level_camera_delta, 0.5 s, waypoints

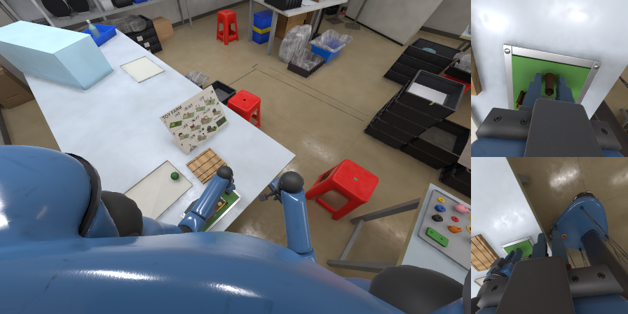R 183 712 232, -1 99 12, 55 11 -83, 12. L -50 883 317, 0 100 -1, 70 0 -71, 28. Base. Camera 921, 0 85 53, 100 0 0

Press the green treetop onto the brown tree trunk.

R500500500 L473433509500497500540 B500500500
